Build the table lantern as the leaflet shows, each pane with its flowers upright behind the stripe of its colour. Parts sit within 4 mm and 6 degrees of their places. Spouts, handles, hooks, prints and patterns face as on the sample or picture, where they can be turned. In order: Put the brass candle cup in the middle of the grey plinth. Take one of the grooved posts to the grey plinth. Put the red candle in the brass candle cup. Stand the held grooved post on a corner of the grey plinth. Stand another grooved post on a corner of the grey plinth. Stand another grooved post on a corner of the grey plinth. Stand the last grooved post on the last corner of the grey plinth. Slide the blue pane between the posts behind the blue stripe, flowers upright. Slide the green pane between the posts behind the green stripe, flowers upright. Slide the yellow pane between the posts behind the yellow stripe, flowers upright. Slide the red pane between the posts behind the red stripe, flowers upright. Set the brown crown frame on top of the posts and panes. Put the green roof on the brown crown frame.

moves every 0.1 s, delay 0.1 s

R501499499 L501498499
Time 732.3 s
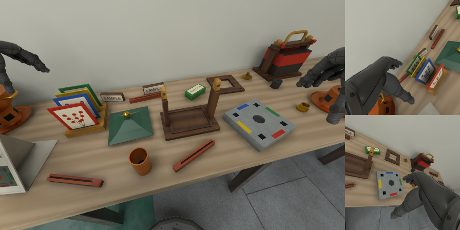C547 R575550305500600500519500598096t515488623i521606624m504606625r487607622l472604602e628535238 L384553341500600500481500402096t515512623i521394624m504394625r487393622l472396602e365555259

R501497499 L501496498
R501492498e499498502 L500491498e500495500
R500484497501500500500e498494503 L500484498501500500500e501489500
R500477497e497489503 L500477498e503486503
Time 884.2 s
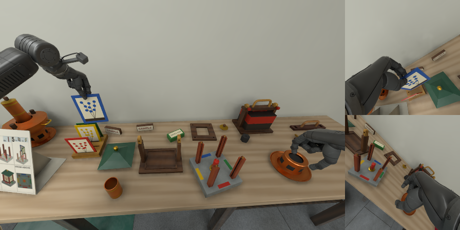C537 R601591311501600499477501597026t515519624i515575625m506543574r490540566l479539559e636558218 L406572376500600496513496401000t515461624i524446625m507446625r490457556l478458551e376549287

L561499491500498500500
L561500491500498500500
L561500491501498499500
L561500491501498499500e523490524
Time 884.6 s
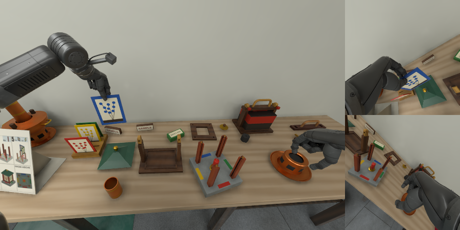C537 R601591311501600499477501597026t515519624i515575625m506543574r490540566l479539559e636559218 L430572373500600497516497401000t515461624i524446625m507446625r490457556l478458551e381547294

L561499490500498500500e527489526
L561499490500498500500e531487527
L560499490500498500500e535487527
L560500490500498500500
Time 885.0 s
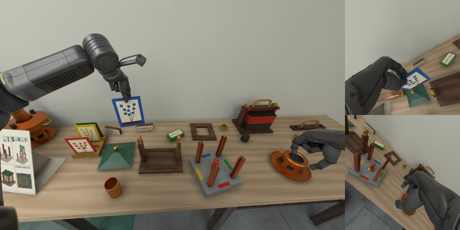C537 R601591311501600499477501597026t515519624i515575625m506543574r490540566l479539559e636559218 L453572369500600497518497402000t515461624i524446625m507446625r490457556l478458551e391543304

L561499491501498500500
L561500490501497500500
L560499490
L560499490500498499500e550489519
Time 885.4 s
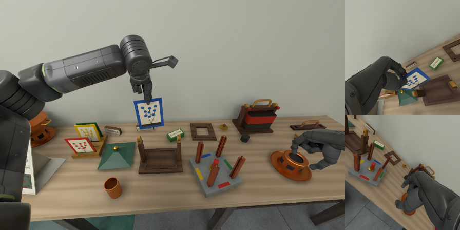C537 R601591311501600499477501597026t515519624i515575625m506543574r490540566l479539559e636559217 L476572366500600498522498402000t515461624i524446625m507446625r490457556l478458551e406539314

L559499491500498499500
L559499490501498500500
L559500490501498500500
L559500490501498500500
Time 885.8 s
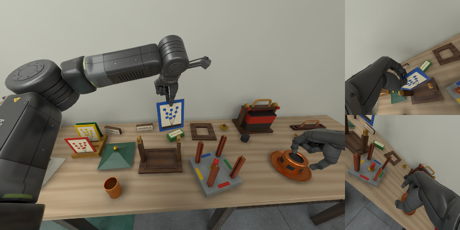C537 R601591311501600499477501597026t515519624i515575625m506543574r490540566l479539559e636559217 L499572362500600499524499403000t515461624i524446625m507446625r490457556l478458551e426535320

L559499490501498500500t502486495e559493502
L559499490501498500500
L559498490501498499500
L559500489501497499500
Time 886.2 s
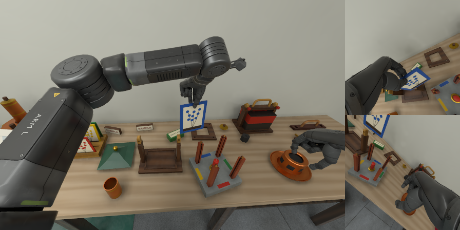C537 R601591311501600499477501597026t515519624i515575625m506543574r490540566l479539559e635559217 L522572359499600500527500404000t516461624i524446625m507447625r490457556l478458551e448533322

L555500490
L547501491501498500500e552499484
L533506494
L518514496
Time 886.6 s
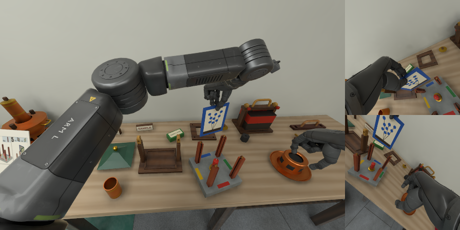C537 R601591311501600499477501597026t515519624i515575625m506543574r490540566l479539559e635559218 L543573356500600500530500405000t516461624i524446625m507447625r490457556l478458551e470534317

L506518499
L500512500
L498505500
hold
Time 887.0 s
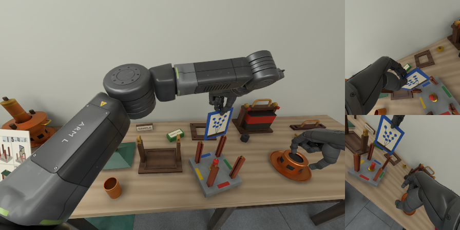C537 R600591311501600499477501597026t515519624i515575625m506543574r490540566l479539559e635559218 L546578355500600500530500405000t516461624i524446625m507447625r490457556l478458551e475536316

hold
hold
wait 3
L498498499
L497498498
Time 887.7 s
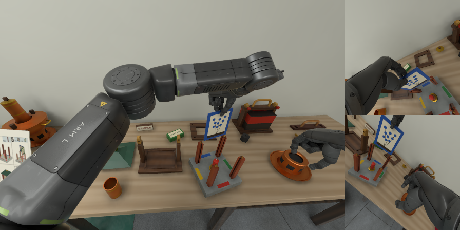C537 R601591311501600499477501597026t515519624i515575625m506543574r490540566l479539559e635559218 L546579355500600500530500405000t516461624i524446625m507447625r490457556l478458551e475537316

hold
hold
L498499499
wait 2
L499501499
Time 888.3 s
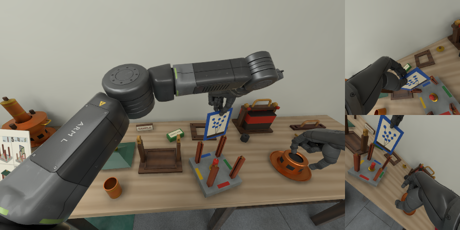C537 R601591311500600499477501597026t515519624i515575625m506543574r490540566l479539559e635559218 L546578355500600500530500405000t516461624i524446625m507447625r490457556l478458551e474537317

L499503499501500501500
L499505500501501502500
L499505500501501502500
L499503500
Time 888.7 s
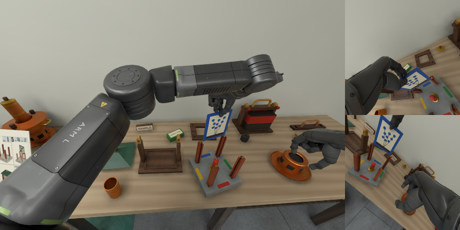C537 R601591311501600499477501597026t515519624i515575625m506543574r490540566l479539559e635559218 L546580356498600501529502404000t516461624i524446625m507447625r490457556l478458551e475537317

L499501499501500500500
hold
L498499499
hold
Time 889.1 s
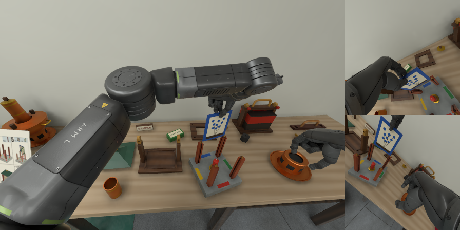C537 R601591311501600499477501597026t515519624i515575625m506543574r490540566l479539559e635559218 L546581356498600502529503404000t516461624i524446625m507447625r490457556l478458551e475538317

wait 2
L498500499
L498501499
L498502499
L499502499500501500500
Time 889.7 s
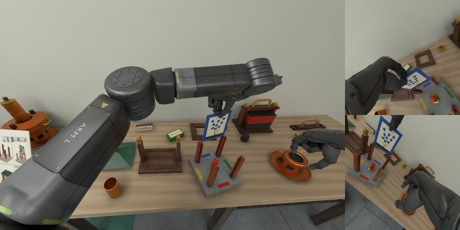C537 R601591311500600499477501597026t515519624i515575625m506543574r490540566l479539559e635559218 L546581356498600502529503404000t516461624i524446625m507447625r490457556l478458551e475538317

L499504499
L499506499
L499507499
L499506499
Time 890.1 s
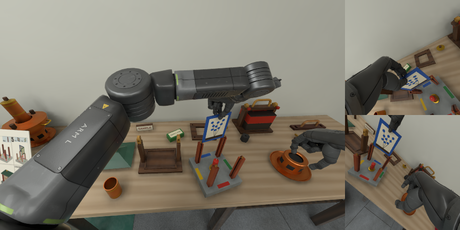C537 R601591311500600499477501597026t515519624i515575625m506543574r490540566l479539559e635559218 L546583356498600502528503404000t516461624i524446625m507447625r490457556l478458551e475539317

L498503499
L498501499
hold
L499499499
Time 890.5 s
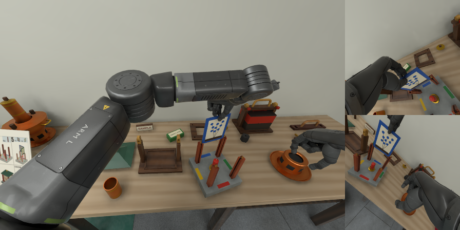C537 R601591311500600499477501597026t515519624i515575625m506543574r490540566l479539559e635559218 L545585356498600502528503404000t516461624i524446625m507447625r490457556l478458551e475540318

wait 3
L499503499
L498508499
L498516499
L498522499
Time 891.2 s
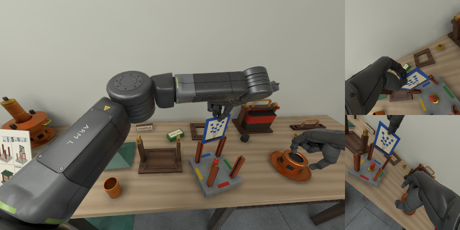C537 R601591311501600499477501597026t515519624i515575625m506543574r490540566l479539559e635559218 L546587356498600502528503404000t516461624i524446625m507447625r490457556l478458551e475541318

L499529499e503514502
L498534500
Re499500499 L498539500e502527503
L498542499e502533503
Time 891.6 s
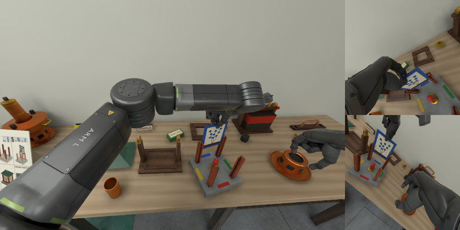C537 R601591311500600499477501597026t515519624i515575625m506543574r490540566l479539559e635559218 L546597356498600502528503404000t516461624i524446625m507447625r490457556l478458551e475546319

L498542499e502538502
L498541499e501537500
L498534499500501500500e503528499
L499525499
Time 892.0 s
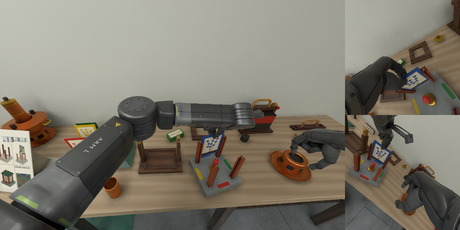C537 R601591311501600499477501597026t515519624i515575625m506543574r490540566l479539559e635559218 L545614356498600502528502404000t516461624i524446625m507447625r490457556l478458551e474560320

L499516499
L499510499e503510499
L499504500e502510499
Le502510499
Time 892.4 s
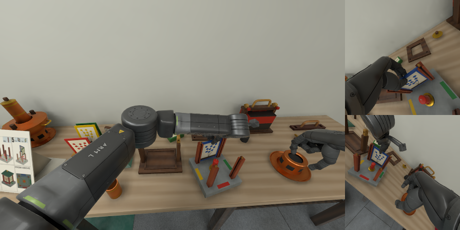C537 R601591311501600499477501597026t515519624i515575625m506543574r490540566l479539559e635559218 L545622356498600502527503404000t516461624i524446625m507447625r490457556l478458551e475565320

hold
hold
hold
Lt501493498i499504499m499503499
Lt501500500i500501500m500501500
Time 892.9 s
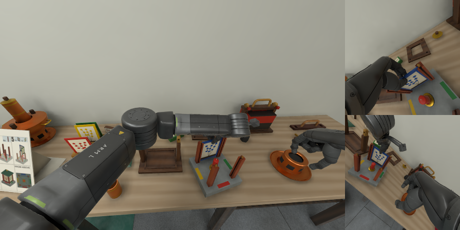C537 R601591311501600500477501597026t515519624i515575625m506543574r490540566l479539559e635559218 L546621356498600502527503404000t516461624i524446625m507447625r490457556l478458551e475567320

Lt500501500i500499500m500499500
Lt500501500i500498500m500498500
L498502499t500501500i500497500m500497500
Lt500502500i500497500m500497500
Lt500506500i500495500m500493500r500502504l500501503
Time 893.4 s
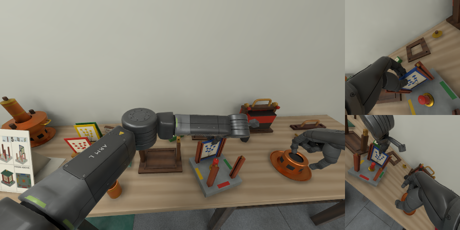C537 R601591311500600499477501597026t515519624i515575625m506543574r490540566l479539559e635559218 L545622356497600502527502404004t516463624i524444625m507445625r490457556l478458551e474567319

Lt500505500r500501503
Lt500503500i500497500r500502507l501502506
Li500498500m499499500r500501504l500501504
L499495499r500500504l500500503
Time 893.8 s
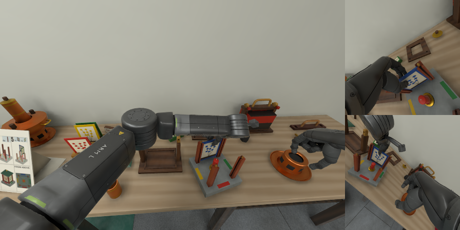C537 R601591311501600499477501597026t515519624i515575625m506543574r490540566l479539559e635559218 L545622356498600502527502404015t515468624i524439625m507438625r490459561l478460555e474567319

L499490499r500500502l500500502
L498481500r500500502
L496472500r500500502
L486468502r500500502l501500501
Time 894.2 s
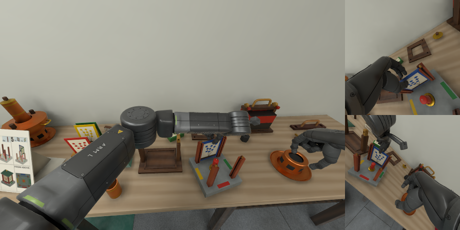C537 R601591311500600499477501597026t515519624i515575625m506543574r490540566l479539559e635559218 L545618356498600502527503404015t516468624i524438625m506438625r490459564l478460558e474566320

L472473505r500501501l501500501
L457482510500501500500r500501501
L447489512500502500500
L441493513e444495510
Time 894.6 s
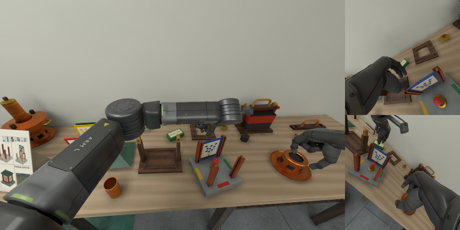C537 R600591311500600499477501597026t515519624i515575625m506543574r490540566l479539559e635559218 L534609359498600502527503404015t516468624i524438625m506438625r490460566l479461559e465561323

L439494513500502500500e442494506
L439494513499502500500e443495502
L439493513499502500500e443496498
L440495513499502500500e444497494
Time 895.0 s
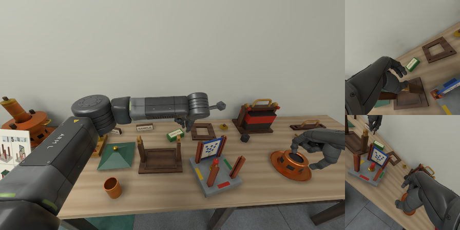C537 R601591311500600500477501597026t515519624i515575625m506543574r490540566l479539559e635559218 L512607364498600502524502403015t516468624i524438625m506438625r490460566l479461559e442560326

L440494514500502500500e444497490
L439494514e447497487
L438495514500501500500e449498484
L439494513500502500500e451498481
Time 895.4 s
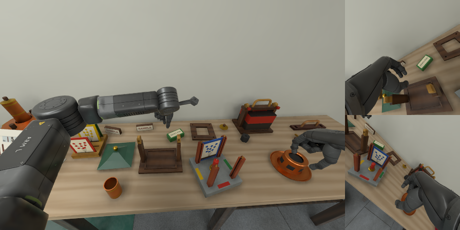C537 R601591311500600499477501597026t515519624i515575625m506543574r490540566l479539559e636559217 L489605369498600502522502402015t516468624i524438625m506438625r490460566l479461559e421559322

L440494513e452498478
L440496513500502500500e457499477
L440496513499502500500
L439498514
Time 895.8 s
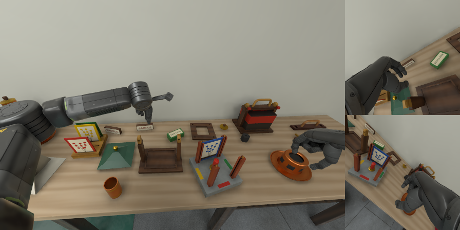C537 R601591311500600499477501597026t515519624i515575625m506543574r490540566l479539559e636559217 L466603375498600502519502402015t516468624i524438625m506438625r490460566l479461559e403558314

L439502514500502500500
L438505514500502499500
L439507513500502499500e471500473
L439509514500502500500
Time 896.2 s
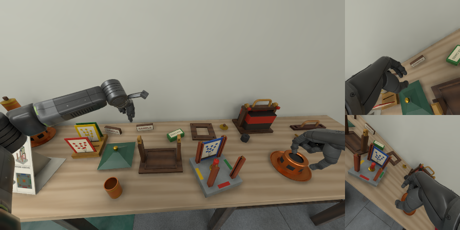C537 R601591311501600499477501597026t515519624i515575625m506543574r490540566l479539559e636559217 L443605380499600501517501401015t516468624i524438625m506438625r490460566l479461559e389559304

L441510513
L440511514500502500500
L440511513
L440511514500502500500
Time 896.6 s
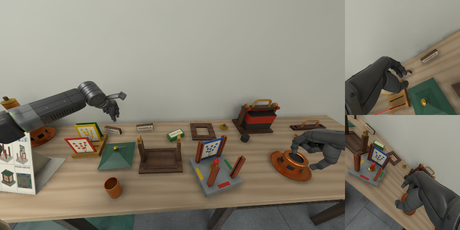C537 R601591311501600500477501597026t515519624i515575625m506543574r490540566l479539559e636559217 L421609386499600500514500401015t516468624i524438625m506438625r490460566l479461559e381560296

L441511513500502500500
L441510514
L440510514500502500500
L441510514e502501503
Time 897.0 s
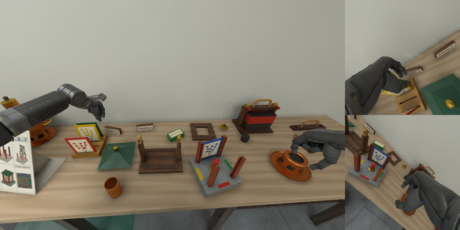C537 R601591311501600500477501597026t515519624i515575625m506543574r490540566l479539559e636559217 L398613391499600500512500401015t516468624i524438625m506438625r490460566l479461559e378562291

L440511513500502500500
L447509512
L456508510
L471505507501501501500
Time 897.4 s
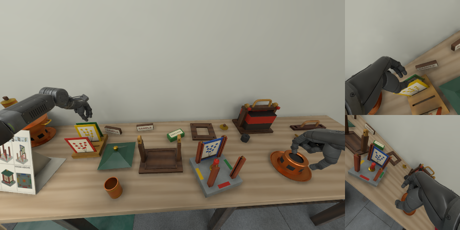C537 R601591311501600500477501597026t515519624i515575625m506543574r490540566l479539559e636559217 L376618396500600500510500400015t516468624i524438625m506438625r490460566l479461559e380563294

L485502503
hold
L500498500500500500500
hold
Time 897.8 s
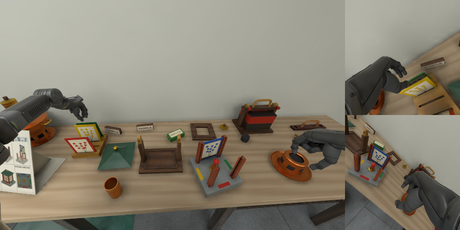C537 R601591311501600499477501597026t515519624i515575625m506543574r490540566l479539559e636559217 L370619397499600500509500400015t516468624i524438625m506438625r490460566l479461559e382565296

hold
L501499499
hold
hold
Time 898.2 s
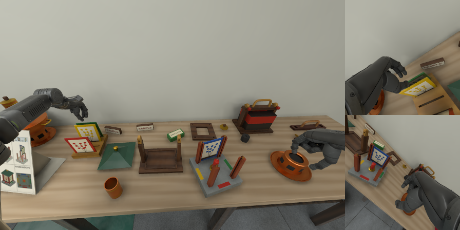C537 R601591311501600499477501597026t515519624i515575625m506543574r490540566l479539559e636559217 L371619397499600500509500400015t516468624i524438625m506438625r490460566l479461559e383565296

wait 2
L501499500
L502499500
hold
L502499499
hold
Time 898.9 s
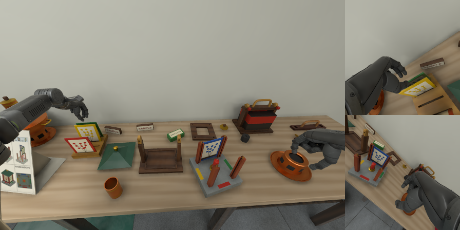C537 R601591311501600499477501597026t515519624i515575625m506543574r490540566l479539559e636559217 L371619398499600500509500400015t516468624i524438625m506438625r490460566l479461559e382565296

hold
L500506500
L500513501
L500518502
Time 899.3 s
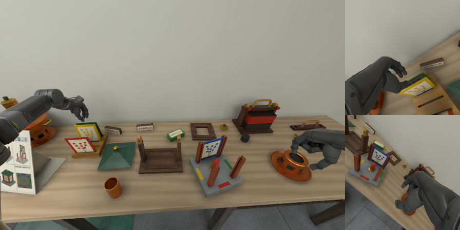C537 R601591311501600499477501597026t515519624i515575625m506543574r490540566l479539559e636559218 L371620398499600500509500400015t516468624i524438625m506438625r490460566l479461559e382565296

L500517501
L500515501
L501514501
L501509501
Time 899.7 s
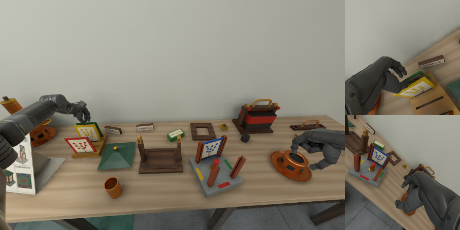C537 R601591311501600499477501597026t515519624i515575625m506543574r490540566l479539559e636559217 L371627398499600500509500400015t516468624i524438625m506438625r490460566l479461559e384568298

L500504500
L500500500
hold
hold
Lt499495500i500504500m500505500
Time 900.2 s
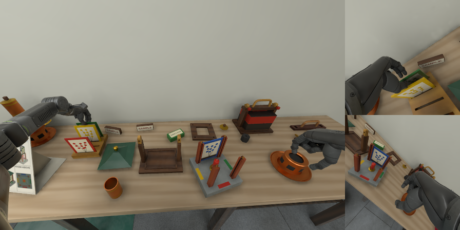C537 R601591311501600499477501597026t515519624i515575625m506543574r490540566l479539559e636559217 L371629399499600500509500400015t516468624i524438625m506438625r490460566l479461559e385569299

hold
Lt500495500i500504500m500505500
Lt500495500i500505500m500505500
Lt500495500m500505500
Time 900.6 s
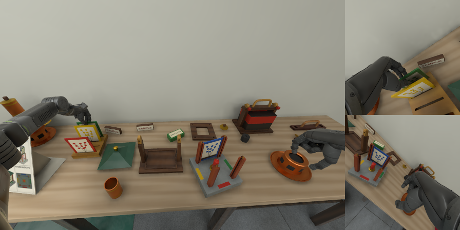C537 R601591311501600499477501597026t515519624i515575625m506543574r490540566l479539559e636559217 L371629399499600500509500400005t515463625i524442625m506443625r490460566l479461559e385569299

Lt500495500i500505500m500505500
L500496499t500500499i499505500m500500499
L500491499t501492497i499502499m500503498
L500481499t501486495i498504498m500506497r500500497l500500498
